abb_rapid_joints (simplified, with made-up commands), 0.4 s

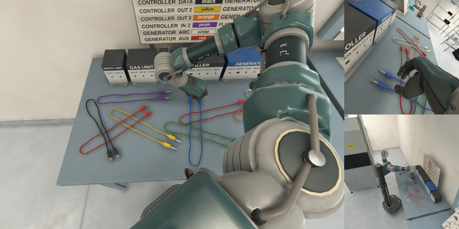R joints 96 62 -127 112 -105 99 6, 377 -370 887, 7 -12 -99, -65 -75 5, 23, tips 15 28 124, 24 66 125, 6 66 125, -10 40 66, -21 39 59. Torso joints 736. Base. Head -37 60. Camera 105 -45 1440, 39 -30 -87, -61 -79 0
MoveAbsJ [95.8,61.7,-127.5,111.7,-104.5,99.4,6.2], v10, fine, tool0;
g_MoveTo 23.1;
Set_thumb [15.1,27.9,124.4];
Set_index [23.5,66.3,125.3];
Set_middle [5.9,65.6,125.4];
Set_ring [-10.1,40.4,66.2];
Set_little [-21.1,38.7,59.4];
Set_torso [736.4];
Set_base [0.0,0.0,0.0];
Set_head [-37.4,60.3];

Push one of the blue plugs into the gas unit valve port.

MoveAbsJ [89.8,57.5,-127.7,104.0,-107.2,93.5,4.0], v150, fine, tool0;
g_MoveTo 22.7;
Set_thumb [15.0,27.8,123.9];
Set_index [23.6,65.5,125.5];
Set_middle [6.0,64.9,125.0];
Set_ring [-10.2,40.5,65.9];
Set_little [-21.2,38.3,60.2];
Set_head [-37.3,60.2];
